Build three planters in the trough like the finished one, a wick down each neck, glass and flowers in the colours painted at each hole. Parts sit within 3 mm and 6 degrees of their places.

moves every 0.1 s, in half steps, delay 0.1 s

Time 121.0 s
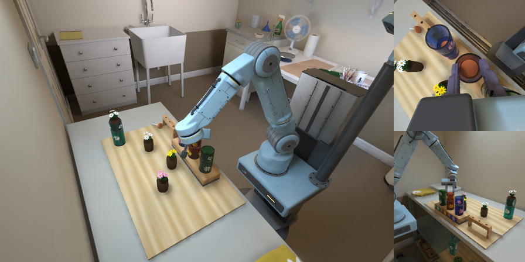C538 R505645430505568573600501493037e556556420

hold
hold
R495488490
R487476487
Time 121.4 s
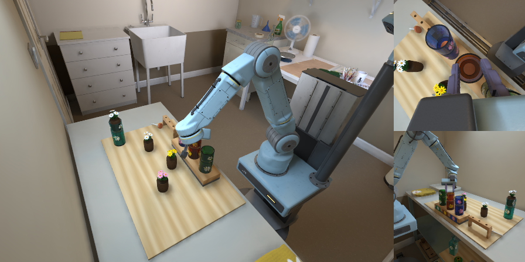C538 R505645430505568573600501492037e556556420

R474462508496492498500
R460458537490484497500
R452470557486478493500
R448490563483472491500
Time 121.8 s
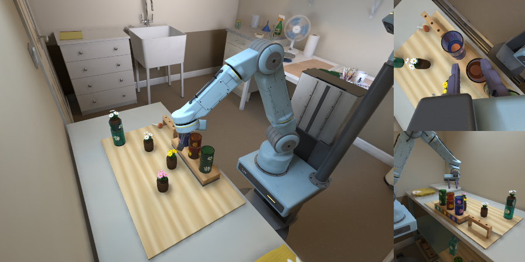C538 R498637433501572570600499500037e559554422

R448504567481470491500
R450508567481470491500
R448516567481470491500e487506549
R450518567481470491500e483510553
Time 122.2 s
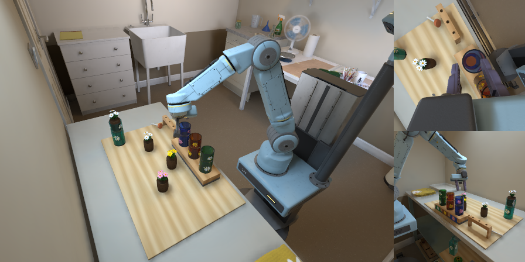C538 R487638448492581559597493523037e559554431

R452522569481470491500
R454526565481472491500
R454528565481472491500
R454530563481470491500
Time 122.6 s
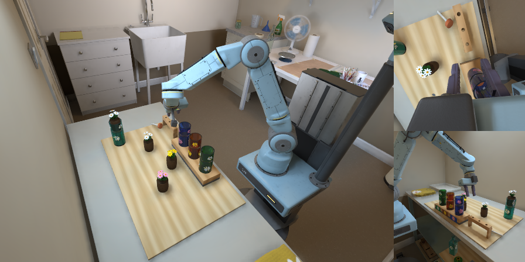C538 R476643462487589544589491545037e555557442

R456536563481470491500
R458540561481470491500
R460544559481470491500e469548580
R462548557481470491483
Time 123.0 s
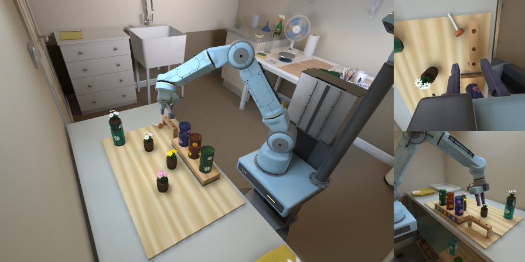C538 R467650476485595528576493565037e548564456

R463554554480472493500
R469558544482472493500
R476558534486476493500
R483556523490482495500
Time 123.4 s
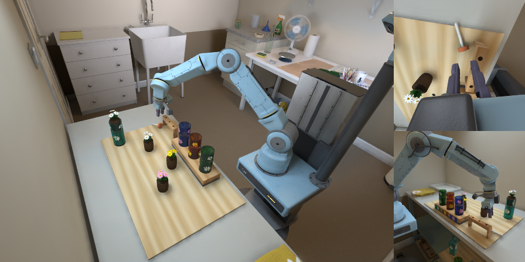C538 R459662487487598512560498580020e541577472

R491542511
R496528506498498500500
R498512500
hold
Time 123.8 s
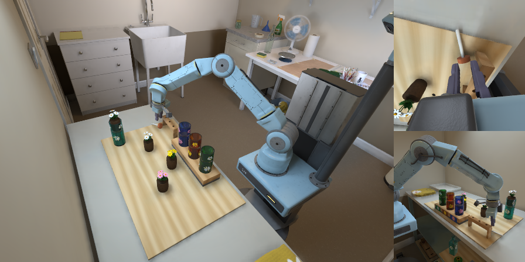C538 R457670489488599507555501583020e537585478

R500500500
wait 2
R498520500500494502500
R494542500502492504500
R494550502502494502500
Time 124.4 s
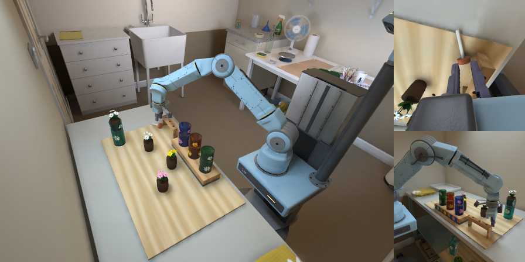C538 R457672489487599507554501584020e536586478

R496544504
R498534506
R503536510
R500512502e499510510
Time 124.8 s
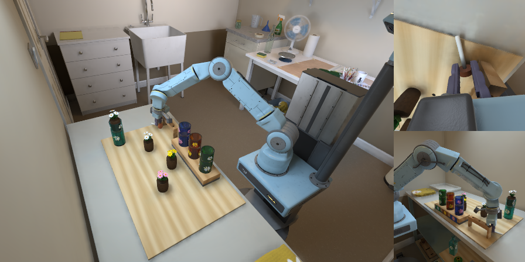C538 R456681490486599508552500586020e534590479

R500500502
hold
R500500500
R502500500500500500489
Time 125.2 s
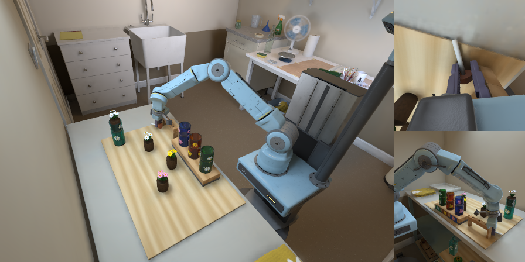C538 R456683490486599508552500586019e533592481

hold
hold
hold
R500500500500500500497
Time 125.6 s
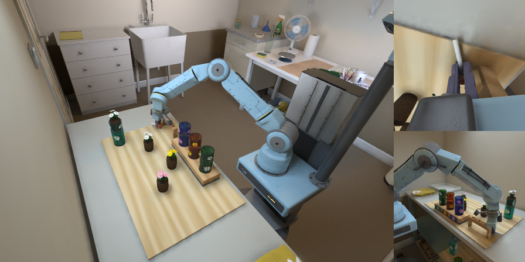C538 R456683490486599508552500586008e533592481

hold
hold
hold
R498482500
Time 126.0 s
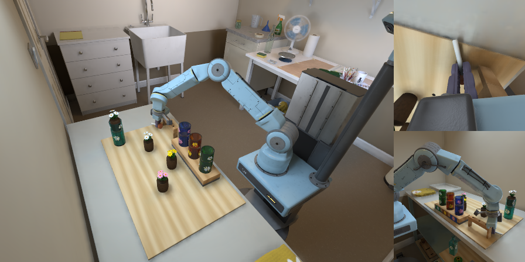C538 R456683491486599508552500586007e533592481

R497466492
R494462462498498500500
R488472431498496496500
R482488413498494494500
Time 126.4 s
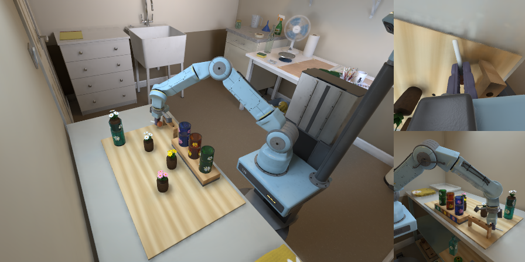C538 R455677487486599507551501586007e534589478

R484504411498494496500
R490524437498496498500
R496536468
R497534490
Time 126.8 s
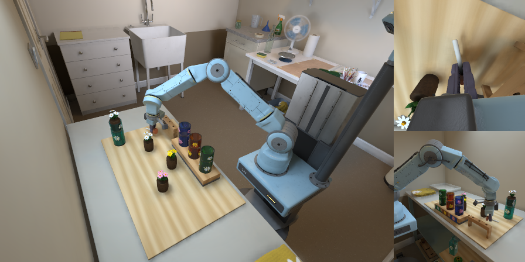C538 R452678470489599505548501588007e530588470

R498522496
R500510500
hold
hold
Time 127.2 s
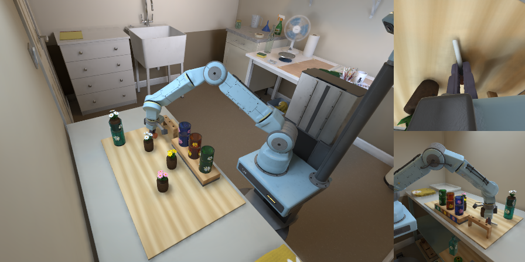C538 R452683469489599505548501588007e528591470

hold
R500500500500500500512
hold
hold
hold
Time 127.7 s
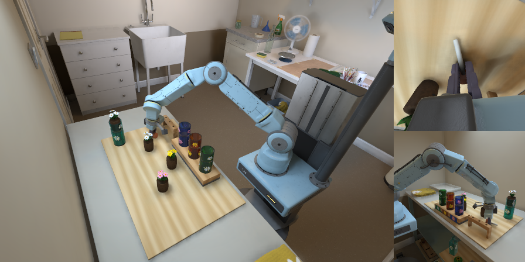C538 R452683469489599505548501588016e528591470

hold
hold
R500486496
R499470492
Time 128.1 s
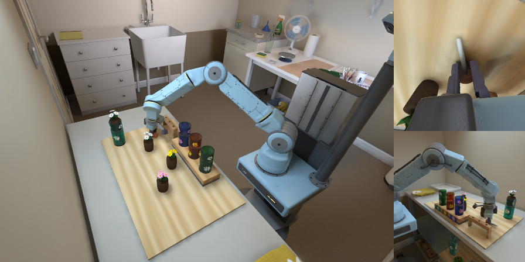C538 R452683469489599505548501588019e528591470

R505452490504498506500e522466493
R511446487507498514527e535450490
R521454485509496517500
R525472480509496517500
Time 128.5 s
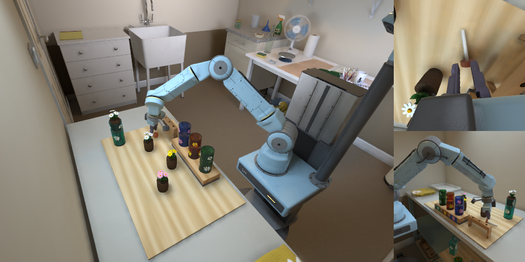C538 R454673466482598508547501588023e532584468

R519488483507498512500
R513498489505500508500
hold
R502500498
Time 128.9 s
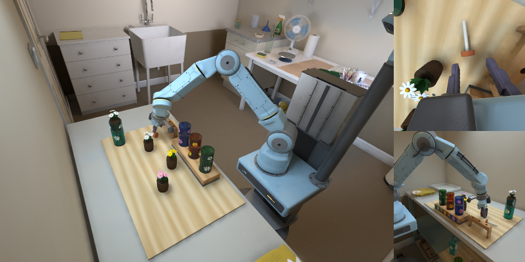C538 R458671463474596513546501589046e538576464

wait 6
R500502500
hold
hold
hold
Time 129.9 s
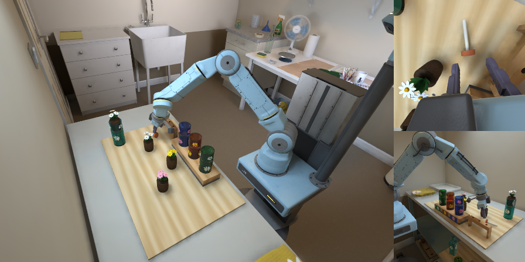C538 R458671463474596513546500589046e538576463

R494520502500504498500
R488538505500510498500
R486548507500508498500
R491544509
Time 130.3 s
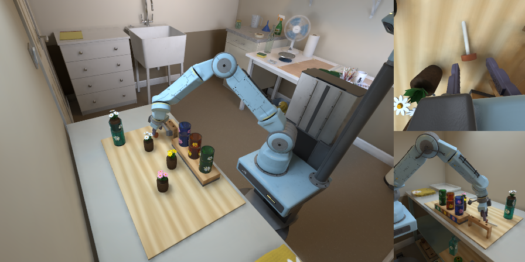C538 R456676464476596514549500587046e535578463

R495532508
R498520506
R500508504
R500504502
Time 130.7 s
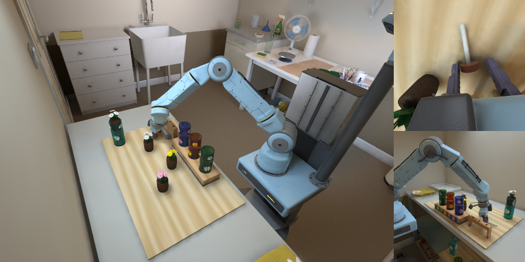C538 R455682465476596514550500587046e531583464

R500502500
R500502500500500500484
R500500500
hold
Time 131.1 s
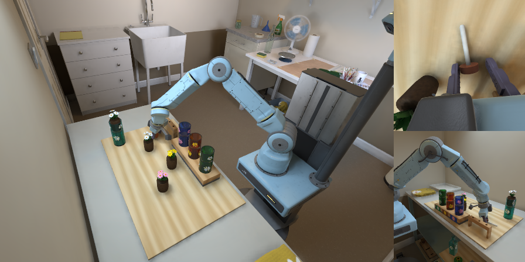C538 R455683465476596514550500587041e531583464

hold
R500500500498500500497
hold
hold
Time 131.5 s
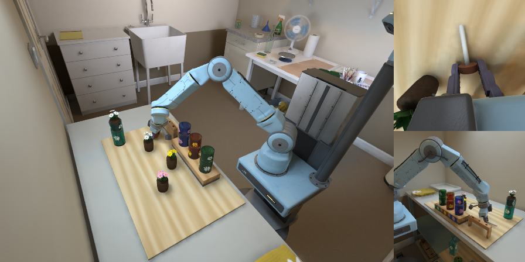C538 R455683465476596513550501587030e531583464

R500500500502500500496
R500500500502500500509
hold
hold
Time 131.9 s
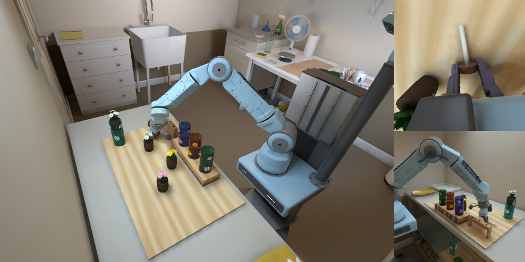C538 R455683465476596514550500587030e531583464

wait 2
R500482500
R502460498498500498500
R511432489493500490500e527474512
R521416479489502483500e533470512
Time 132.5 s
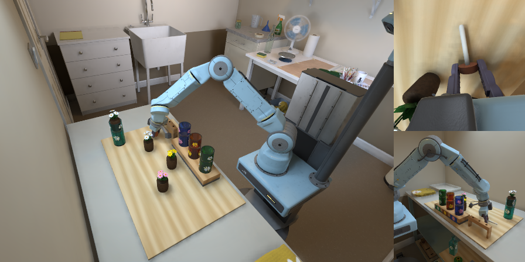C538 R455678465476596513550500587030e533581464

R534412468484502475500
R545418457480500469500
R551426453478500465500
R555432446478500465500
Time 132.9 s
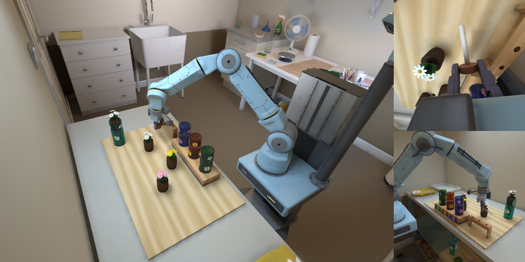C538 R462661459493600503551501586030e539575465

R560438442480500465500
R562440440480500465500
R564444438478500465500e512488495
R566446438478500465500e512490497
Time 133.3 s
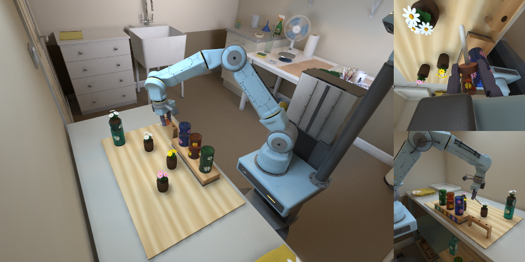C538 R475647447518598488551501586030e542571462

R568450438480502465500e512488493
R568452436480500465500
R568454434478500465500
R570458433478500465500
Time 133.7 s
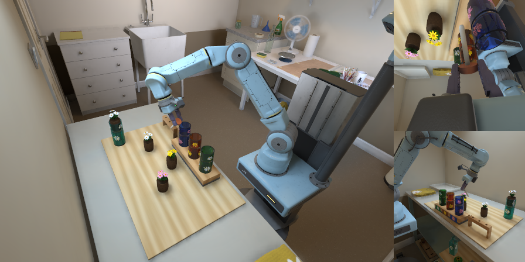C538 R490636434541587473552501585030e545568461

R570462433480500465500
R572464431480502465500e512492497
R572468429478502465500
R570474433480500467500
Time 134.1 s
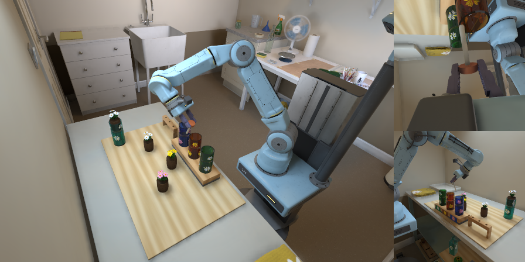C538 R505627419561569461553501585030e548565459

R564486440484500473500
R555498448487500479500
R536512466491500487500
R517518483
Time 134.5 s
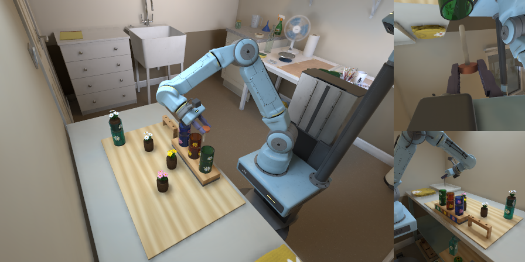C538 R519624406573550453554501584030e550563457

R506514494
hold
hold
hold
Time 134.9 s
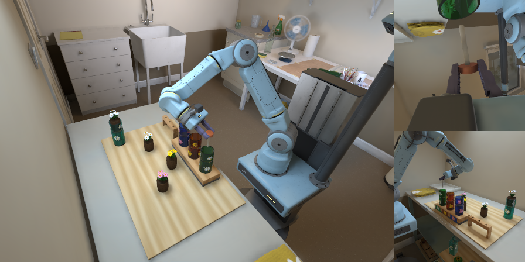C538 R521627404574548452554501584030e549563456

hold
R500518500498500496500
R502538500498500494500
R500554500
R500558498
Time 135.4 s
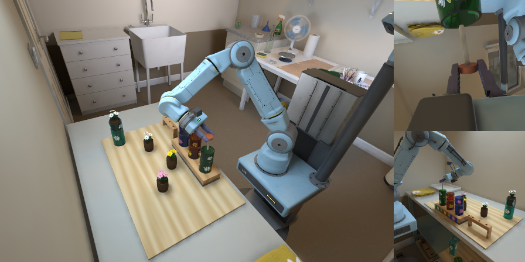C538 R521632404575545452554500584030e547565457

R500554500e473524510
R500546500
R500532500
R500520500
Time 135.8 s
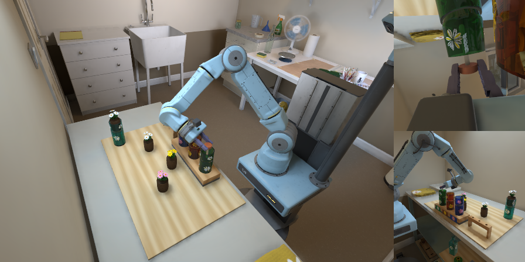C538 R521643404575545452554501584030e541570458

hold
R500502500
hold
hold
R500500500500500500510
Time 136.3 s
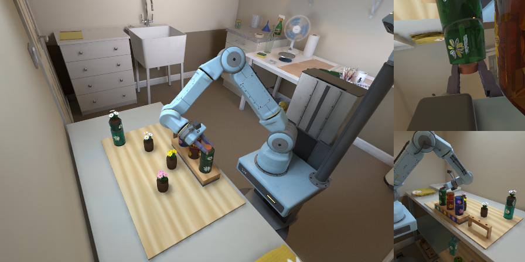C538 R521645404575545452554500584030e539572458

R500500500500500500506
hold
hold
hold
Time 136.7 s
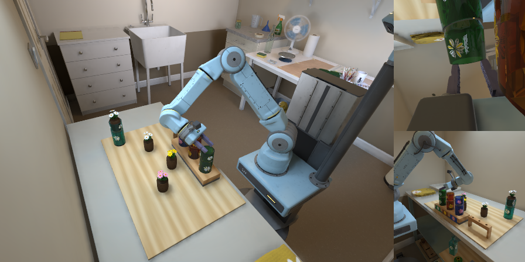C538 R521645404575545452554500584037e539572458

hold
R490490503
R480480505500500502500
R480472505505498512500
R484466505511496521527
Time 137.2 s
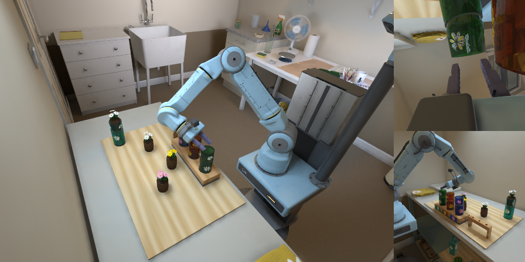C538 R518642405574547452554501584037e540571458

R484464505514496529500
R478468505514496531500
R474474506516494533500
R468478506516494533500
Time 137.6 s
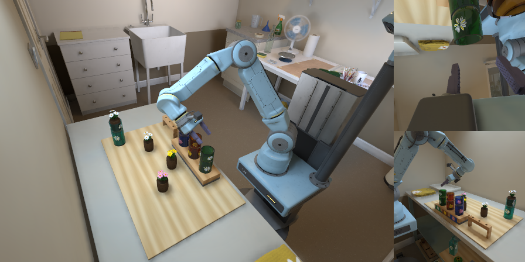C538 R514635406563566460550503586064e547564453

R464484506516496533500
R460492507516496533500
R458500507516494533500
R458508507514494533500
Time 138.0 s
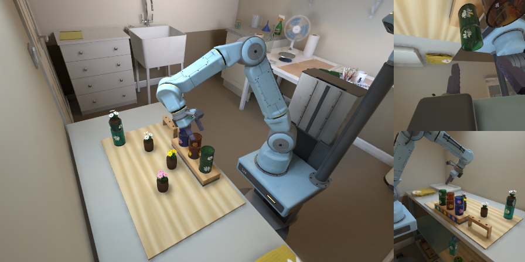C538 R506632407546584472546505589064e553559448

R458516507514496533500
R462522506516496533500
R464526506516494533500
R466528504516494533500
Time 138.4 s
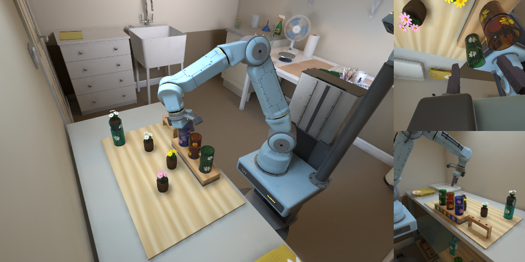C538 R497636408524596484541505591064e555557444

R470532504516496533500
R474534506516496533500e511494489
R478534505516496533500
R480534505516496533500
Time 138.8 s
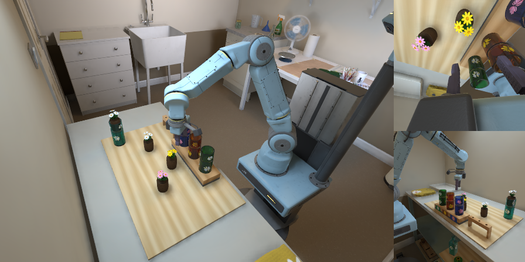C538 R491643409500600495536504593064e557555441

R482534503516494533500
R484534505514494531500
R488532503512496527500
R490528503511498521500
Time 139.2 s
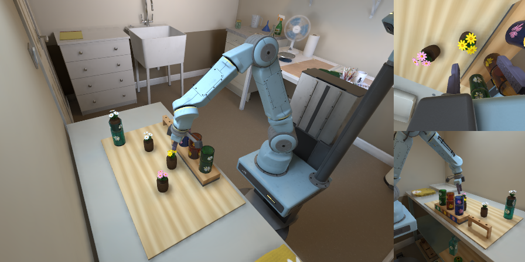C538 R487650410477597506532502595064e559554436

R494524500507498514500
R496522500503498508500
R498514502
hold
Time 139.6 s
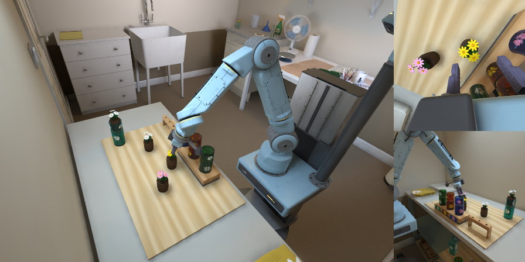C538 R486655410468594509530501595064e558554432

hold
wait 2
R494516500
R488534499502502498500
R482550501
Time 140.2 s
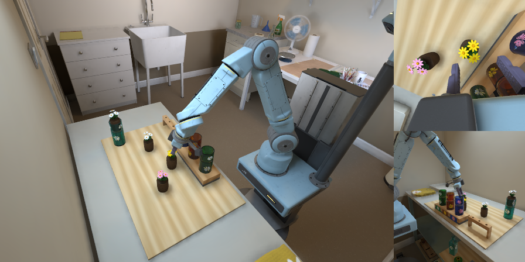C538 R485657411468594509530501595064e557555432

R480554503
R484548507
R490536507
R494522506
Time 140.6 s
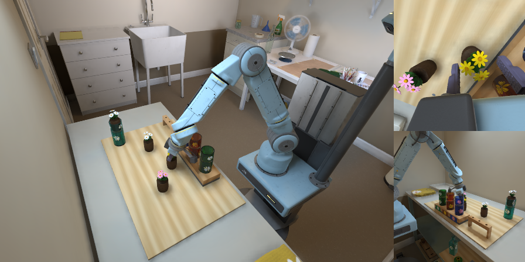C538 R481667411469594510531500595064e548560429

R496514504
R498506502
hold
hold
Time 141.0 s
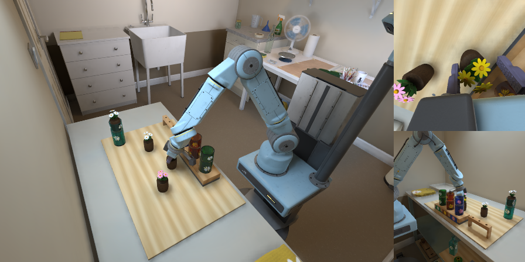C538 R481671412469594510531500595064e546562429

R500500500500500500481
hold
hold
hold
hold
